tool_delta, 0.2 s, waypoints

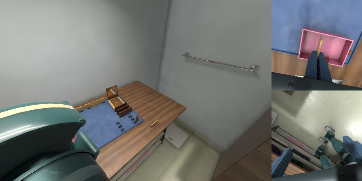R 432 204 -7, 0 100 -1, 0 -1 -100, 110. L -402 529 315, 0 100 0, 59 0 -81, 3. Base. Head 40 34. Camera 625, 0 56 83, 100 0 0

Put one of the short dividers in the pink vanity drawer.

R500500501 L500499508500499500497 B500500500
